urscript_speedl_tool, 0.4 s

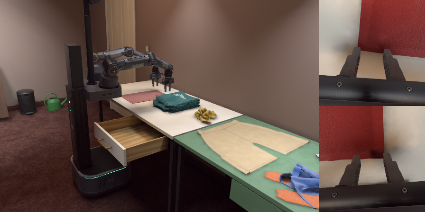R 91 645 2271, 0 100 0, 84 0 54, 38. L -29 645 2464, 0 100 0, -84 0 -55, 37. Base. Camera 1491, 1 33 94, 100 -2 0

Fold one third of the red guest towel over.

speedl(in_tool([-0.008, -0.007, 0.082, -0.01, -0.01, 0.03]), a=5) # right
rq_move(171) # right
speedl(in_tool([0.004, -0.003, 0.084, 0.00, -0.01, 0.03]), a=5) # left
rq_move(172) # left
set_base([0.000, 0.000, 0.000])
